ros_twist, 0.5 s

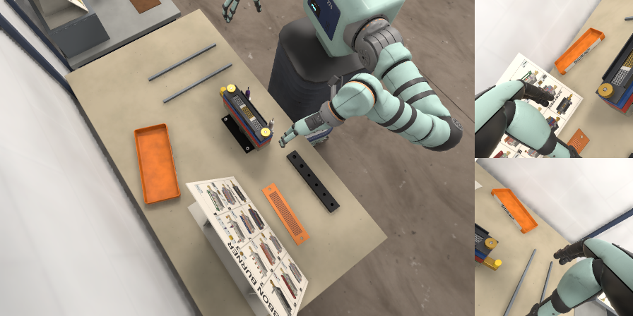R 405 11 326, 0 0 -100, 100 0 0, 81, tips 13 -10 103, 18 89 104, 3 90 105. L 397 397 252, 0 0 -100, -100 0 0, 81, tips 13 10 103, 18 -89 104, 3 -90 105. Base. Camera 679 599 940, -14 -28 -95, -93 38 2

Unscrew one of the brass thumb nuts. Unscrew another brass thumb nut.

right_twist: {linear: {x: 0.001, y: -0.004, z: -0.001}, angular: {x: 0.00, y: 0.00, z: 0.00}}
right_gripper: {position: 0.081}
right_thumb: {thumb_x: 0.000, thumb_y: 0.000, thumb_z: 0.000}
right_index: {index_x: 0.000, index_y: 0.000, index_z: 0.000}
right_middle: {middle_x: 0.000, middle_y: 0.000, middle_z: 0.000}
left_twist: {linear: {x: 0.001, y: -0.005, z: 0.001}, angular: {x: 0.00, y: 0.00, z: 0.00}}
left_gripper: {position: 0.081}
left_thumb: {thumb_x: 0.000, thumb_y: 0.000, thumb_z: 0.000}
left_index: {index_x: 0.000, index_y: 0.000, index_z: 0.000}
left_middle: {middle_x: 0.000, middle_y: 0.000, middle_z: 0.000}
cmd_vel: {linear: {x: -0.013, y: 0.017}, angular: {z: 0.124}}
